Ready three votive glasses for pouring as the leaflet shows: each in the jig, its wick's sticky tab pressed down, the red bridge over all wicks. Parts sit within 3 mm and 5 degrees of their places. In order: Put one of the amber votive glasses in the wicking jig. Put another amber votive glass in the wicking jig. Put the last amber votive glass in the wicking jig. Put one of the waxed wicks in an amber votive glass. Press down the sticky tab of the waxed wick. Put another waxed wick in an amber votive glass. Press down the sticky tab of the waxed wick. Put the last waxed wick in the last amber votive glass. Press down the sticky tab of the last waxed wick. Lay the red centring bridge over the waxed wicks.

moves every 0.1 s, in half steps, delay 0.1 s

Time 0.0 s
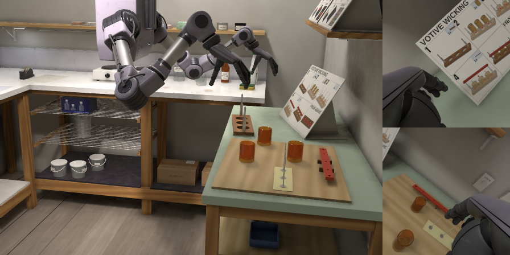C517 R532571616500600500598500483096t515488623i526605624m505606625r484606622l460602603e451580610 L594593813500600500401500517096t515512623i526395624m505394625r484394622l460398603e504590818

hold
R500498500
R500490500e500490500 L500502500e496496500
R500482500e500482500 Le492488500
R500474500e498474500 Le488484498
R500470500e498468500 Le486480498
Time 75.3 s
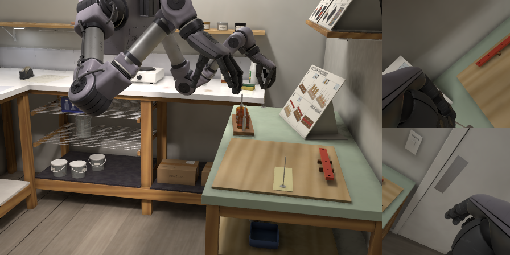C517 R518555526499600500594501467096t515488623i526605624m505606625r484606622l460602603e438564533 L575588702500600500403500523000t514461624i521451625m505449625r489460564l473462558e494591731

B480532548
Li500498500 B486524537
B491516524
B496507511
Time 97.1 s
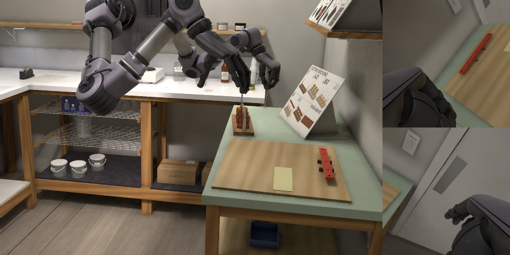C517 R523555527500600500594500465096t515488623i526605624m505606625r484606622l460602603e442564536 L579588703500600500418500557000t515460624i520452625m505450625r489459564l473462558e501577761

B475547545
B478542539
B482535532
B487527525
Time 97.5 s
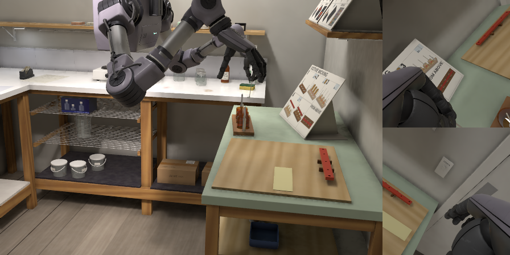C517 R536555563500600500598500478096t515488623i526605624m505606625r484606622l460602603e455564560 L568588745500600500411500545000t515460624i520452625m505450625r489459564l473462558e483577791

B491519518
B495511511
hold
hold
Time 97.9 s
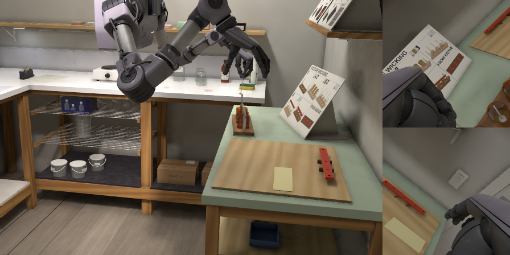C517 R541555579500600500599500484096t515488623i526605624m505606625r484606622l460602603e460564571 L562588762500600500408500539000t515460624i520452625m505450625r489459564l473462558e475577803

hold
hold
hold
hold
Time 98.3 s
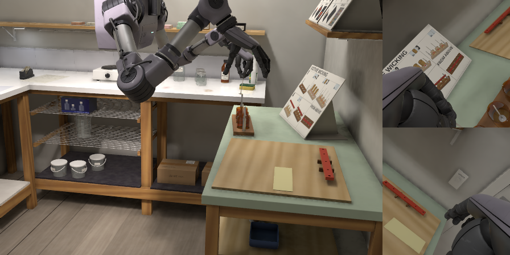C517 R541555578500600500599500484096t515488623i526605624m505606625r484606622l460602603e460564570 L562588762500600500408500540000t515460624i520452625m505450625r489459564l473462558e475577803

L502510500500500498500
L504524500500500494500
L504538500500500494500
L504550500500500494500
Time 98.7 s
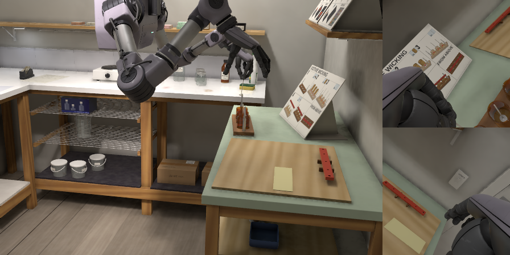C517 R541555578500600500599500484096t515488623i526605624m505606625r484606622l460602603e460564570 L563590762502600500408502540000t515460624i520452625m505450625r489459564l473462558e473579802

L504558500
L502562500500500498500
L500562500
L500562500
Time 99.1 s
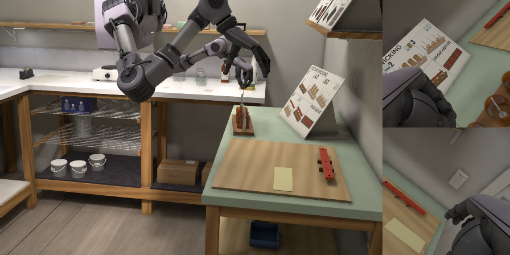C517 R541555578500600500599500484096t515488623i526605624m505606625r484606622l460602603e460564570 L564602762504600500408504540000t515460624i520452625m505450625r489459564l473462558e468585795

L500558500
L500550500
L498540500
L500528500
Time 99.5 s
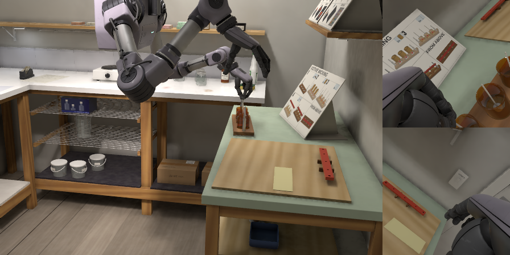C517 R541555578500600500599500484096t515488623i526605624m505606625r484606622l460602603e460564571 L564615762504600499408504540000t515460624i520452625m505450625r489459564l473462558e463589789

L500514500
hold
L500500500
hold
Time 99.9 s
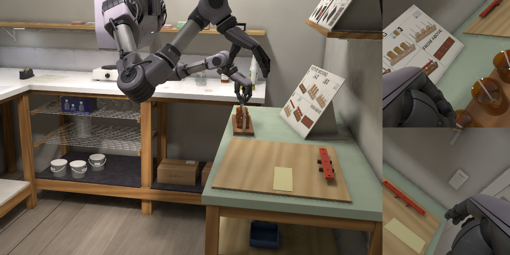C517 R541555578500600500599500484096t515488623i526605624m505606625r484606622l460602603e460564570 L563618762505600500408504540000t515460624i520452625m505450625r489459564l473462558e462591787

hold
hold
hold
L502498498
hold
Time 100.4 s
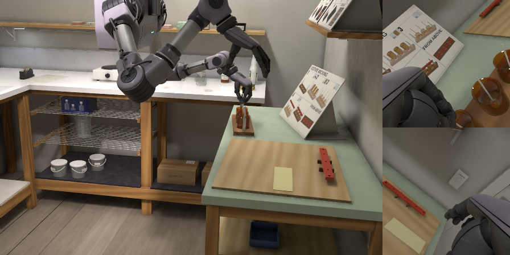C517 R541555578500600500599500484096t515488623i526605624m505606625r484606622l460602603e460564570 L564618762505600500408504540000t515460624i520452625m505450625r489459564l473462558e462591787

hold
hold
L500502502
hold
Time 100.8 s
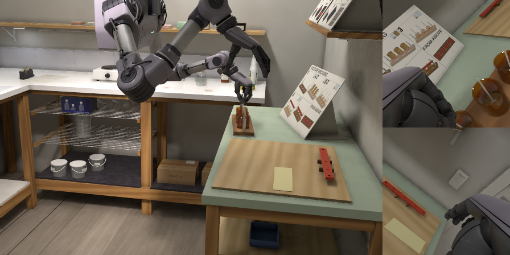C517 R541555578500600500599500484096t515488623i526605624m505606625r484606622l460602603e460564570 L564618762505600500408504540000t515460624i520452625m505450625r489459564l473462558e462591786

L500504502
hold
L498504500
L500504500
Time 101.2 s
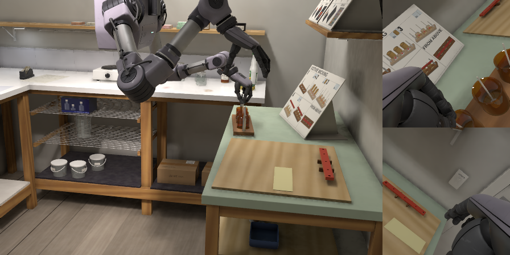C517 R541555578500600500599500484096t515488623i526605624m505606625r484606622l460602603e460564570 L564619762505600500408504540000t515460624i520452625m505450625r489459564l473462558e462591787

L500506500
L500504500
L500504500
L500504500
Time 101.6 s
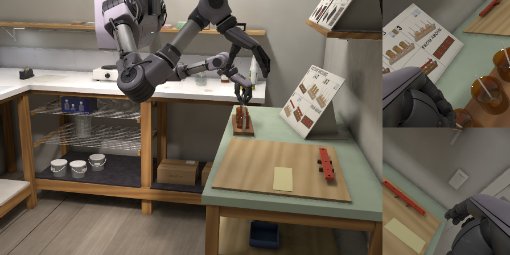C517 R541555578500600500599500484096t515488623i526605624m505606625r484606622l460602603e460564570 L564620762505600500408504540000t515460624i520452625m505450625r489459564l473462558e462591786

hold
hold
hold
Lt500501500i500498500m500499500
L498500500t500507501i501490503m500491501r500500501
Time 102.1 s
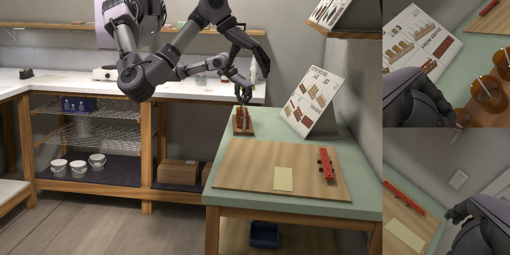C517 R541555578500600500599500484096t515488623i526605624m505606625r484606622l460602603e460564570 L564620762505600500408504540000t515460624i520452625m505450625r489459564l473462558e462591786

Lt500514501i502481502m500485501l500500501
L496500502t500515500i502480500m500481501r500500502
Lm500487499
L498500502m500493499
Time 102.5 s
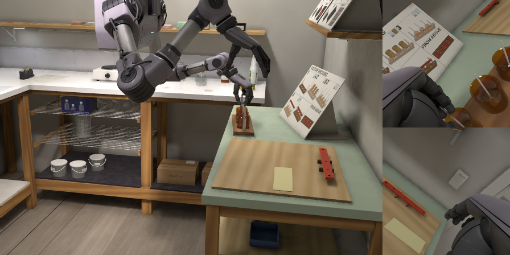C517 R541555578500600500599500484096t515488623i526605624m505606625r484606622l460602603e460564570 L563620762505600500408504540020t515471625i522437627m505436626r489459565l473462559e461591786

L498500500
L496500500
hold
hold
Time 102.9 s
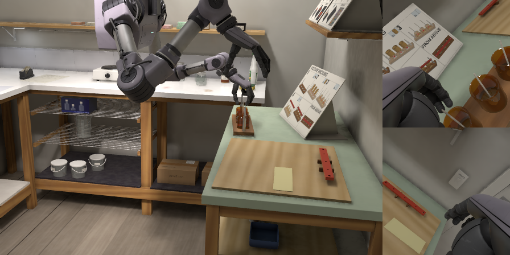C517 R541555578500600500599500484096t515488623i526605624m505606625r484606622l460602603e460564570 L563620762505600500408504540032t515476624i523430625m505430625r489459566l473462559e461591787

hold
L502498500
L502490500
L502480500
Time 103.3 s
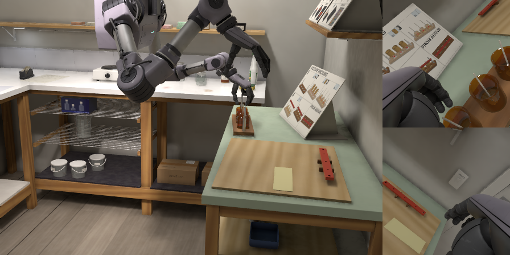C517 R541555578500600500599500484096t515488623i526605624m505606625r484606622l460602603e460564570 L563620762505600500408504540032t515476624i523429625m505429625r489459566l473462559e461590787

L500474500
L500472500
L500474502
L496480506500500502500
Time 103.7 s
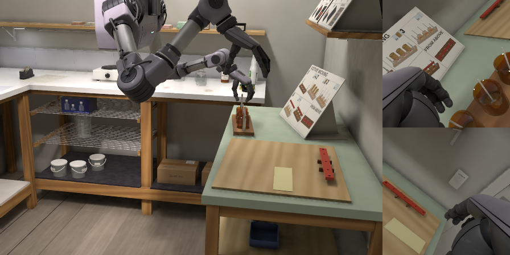C517 R541555578500600500599500484096t515488623i526605624m505606625r484606622l460602603e460564570 L563615762505600500408504540032t515476624i523429625m505429625r489459566l473462559e462589789

L488488512500500504500
L482498516500500504500
L480502518500500504500
L484502514500500506500
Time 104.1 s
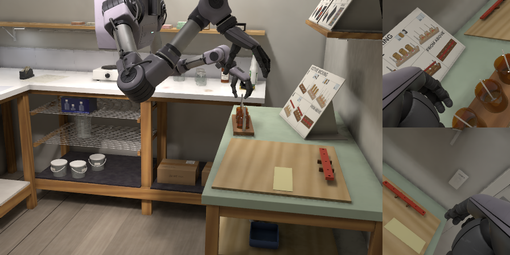C517 R541555578500600500599500484096t515488623i526605624m505606625r484606622l460602603e460564570 L560612765503600500408503540032t515476624i523429625m505429625r489459566l473462559e461585796

L492500508
hold
L498500500
hold
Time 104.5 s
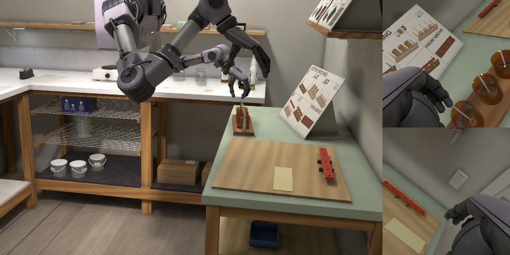C517 R541555578500600500599500484096t515488623i526605624m505606625r484606622l460602603e460564570 L558613766500600500408500540032t515476624i523429625m505429625r489459566l473462559e460582800

hold
L500502500
L500504500
L498506500
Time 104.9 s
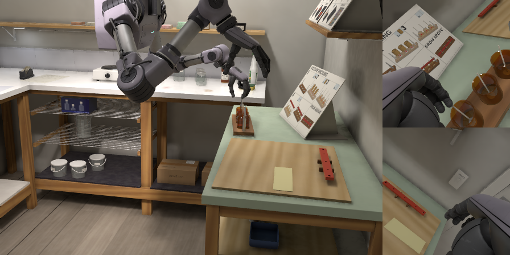C517 R541555578500600500599500484096t515488623i526605624m505606625r484606622l460602603e460564570 L558613766500600500408500540032t515476624i523429625m505429625r489459566l473462559e460582800

hold
L500504500
L500504500
L500504500
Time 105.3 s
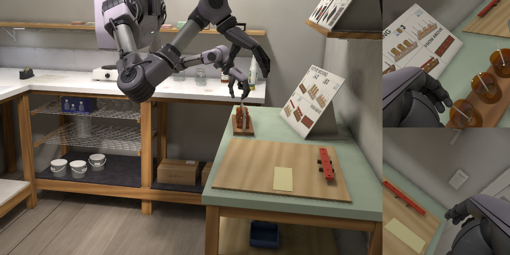C517 R541555578500600500599500484096t515488623i526605624m505606625r484606622l460602603e460564570 L558614766500600500408500540032t515476624i523430625m505429625r489459566l473462559e460582800

L500506500
hold
L498508500
hold
hold
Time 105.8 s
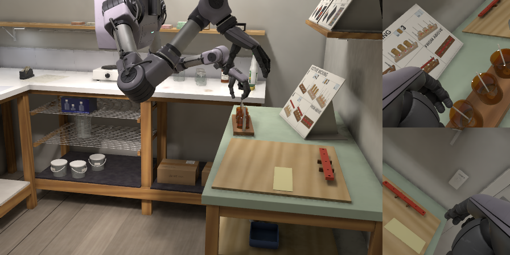C517 R541555578500600500599500484096t515488623i526605624m505606625r484606622l460602603e460564570 L558614766501600500408501540031t515476624i522431625m505429625r489459566l473462559e460583799

hold
L498506500i500498500
L498504500i500497500
Li500497501
L498500502
L498498502
L498496500
L500490498
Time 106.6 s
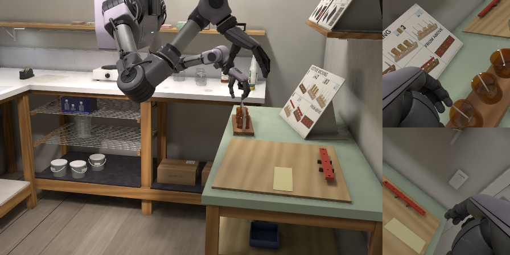C517 R541555578500600500599500484096t515488623i526605624m505606625r484606622l460602603e460564570 L558614767500600500408500540033t515477624i523428626m505429625r489459566l473462559e460582800

L500484500500498500500i500501499
L500478500500494500500
L500478500500486500500
L502482500500478500500t500503500i500498500m500498500
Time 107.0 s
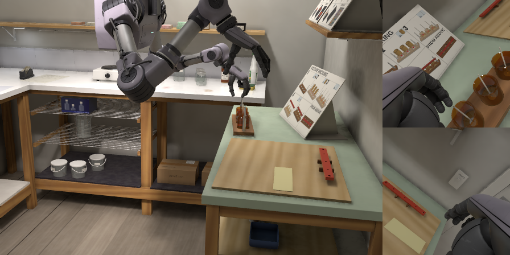C517 R541555578500600500599500484096t515488623i526605624m505606625r484606622l460602603e460564570 L558611766500600500407500538032t515477624i523429625m505429625r489459566l473462559e460581801

L500486500500472500500t500506500i501495500m500494500
L500488500500468500500t500507500i501494500m500493500
L500490500500466500500
L500492498502468502500
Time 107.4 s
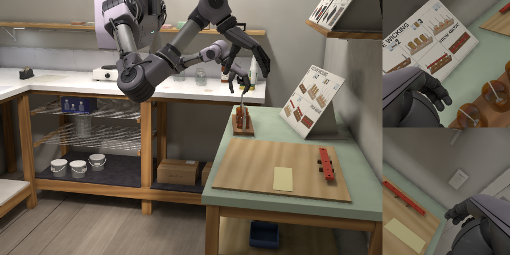C517 R541555578500600500599500484096t515488623i526605624m505606625r484606622l460602603e460564570 L558607766500600499402500518042t515481624i523425625m505425625r489459566l473462559e460586795

L500492498502468502500
L500494500502468500500
L500494500502466500500
L500496500500468500500
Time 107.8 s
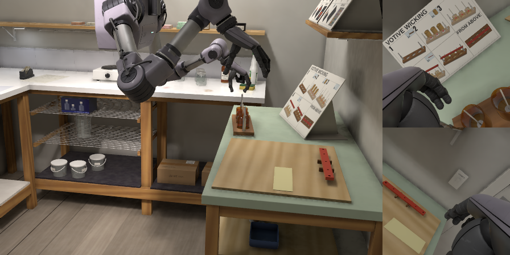C517 R541555578500600500599500484096t515488623i526605624m505606625r484606622l460602603e460564571 L558605766500600500400500494046t515484624i523423625m505422625r489459566l473462559e462593781

L502496498500468500500
L500498500502468502500
L500498500502470502500
L500498500502476500500
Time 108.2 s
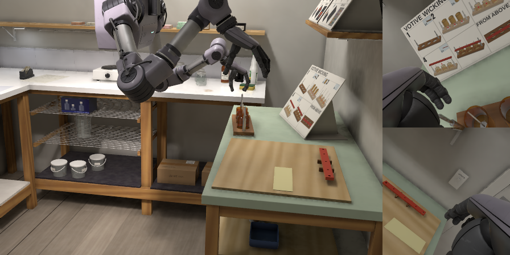C517 R541555578500600500599500484096t515488623i526605624m505606625r484606622l460602603e460564571 L558605766500600500405500470046t515484624i523423625m505422625r489459566l473462559e465597768

L500498500502482500500
L502498500500488500500
hold
hold
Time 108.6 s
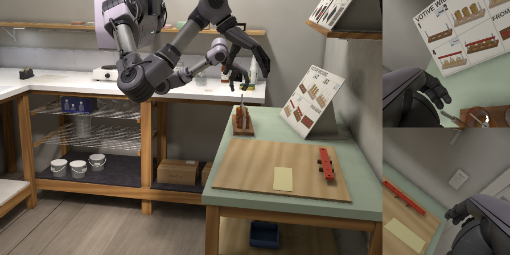C517 R541555578500600500599500484096t515488623i526605624m505606625r484606622l460602603e460564571 L558604766500600500410500456046t515484624i523423625m505422625r489459566l473462559e467599760

hold
hold
B501497495
B503489482
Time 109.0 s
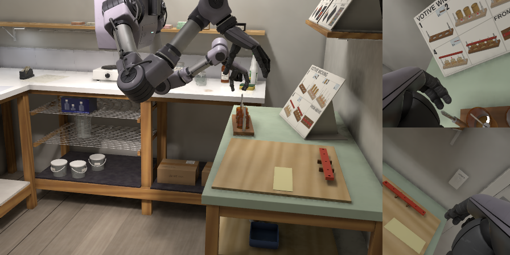C517 R541555578500600500599500484096t515488623i526605624m505606625r484606622l460602603e460564570 L558604766500600500410500456046t515484624i523423625m505422625r489459566l473462559e467599760

B506479464
B508470449
B509465441
L498502498 B509464440
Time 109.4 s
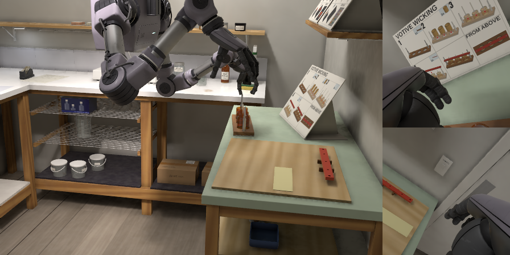C517 R528555556500600500596500472096t515488623i526605624m505606625r484606622l460602603e449564561 L567604741500600500406500467046t515484624i523423625m505422625r489459566l473462559e474599749

B508468446
B506476458
B503488477
B504496490
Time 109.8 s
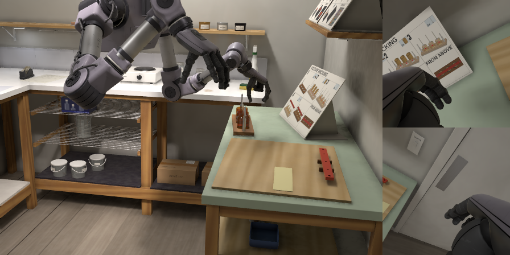C517 R507555531500600500591500459096t515488623i526605624m505606625r484606622l460602603e428564546 L573604708500600500402500481046t515484624i523423625m505422625r489459566l473462559e483599728

L502498504500500500500 B512499490
L502498500 B525497478
B537494463
B548491452
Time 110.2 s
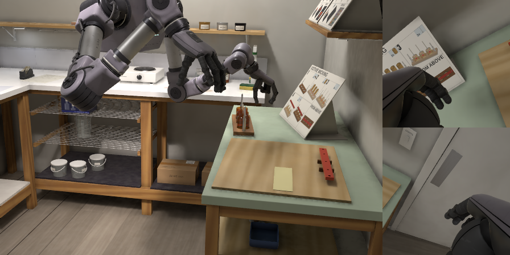C517 R506555524500600500589500454096t515488623i526605624m505606625r484606622l460602603e426564543 L580604698500600500401500486046t515484624i523423625m505422625r489459566l473462559e490599722

B555489446
B560488441
B562487439
B560487441
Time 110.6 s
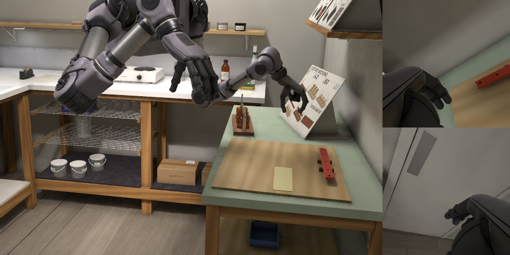C517 R500555500500600500580500440096t515488623i526605624m505606625r484606622l460602603e425564533 L603604659500600501400500503046t515484624i523423625m505422625r489459566l473462559e516599699

B556488445
B548491452
B538493462
B527495473
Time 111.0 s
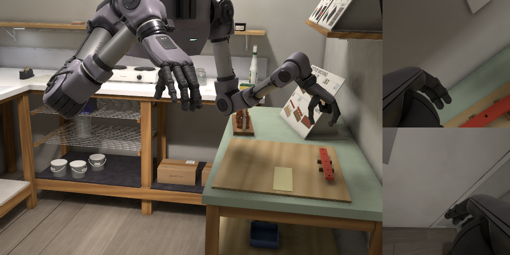C517 R491555477500600500569500428096t515488623i526605624m505606625r484606622l460602603e422564521 L618604618500600501402500518046t515484624i523423625m505422625r489459566l473462559e539599670

B514498485
hold
hold
hold
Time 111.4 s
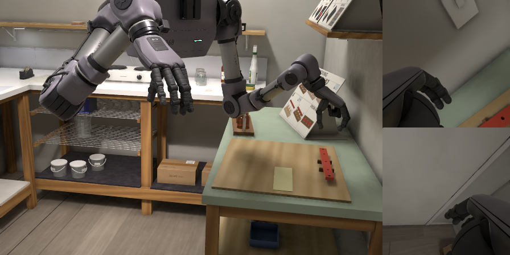C517 R488555473500600500566500425096t515488623i526605624m505606625r484606622l460602603e420564518 L620604608500600501403500522046t515484624i523423625m505422625r489459566l473462559e545599660

hold
hold
hold
L500512502
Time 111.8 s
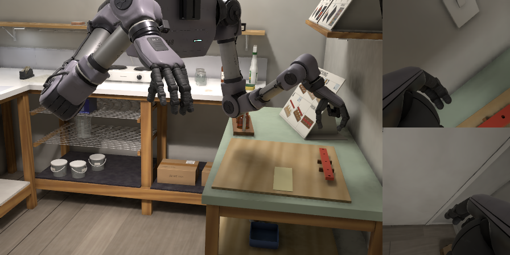C517 R488555473500600500567500425096t515488623i526605624m505606625r484606622l460602603e420564518 L620604609500600500402500522046t515484624i523423625m505422625r489459566l473462559e545599661

L500528502
L500548504500498500500
L502564506
L502570508500498500500
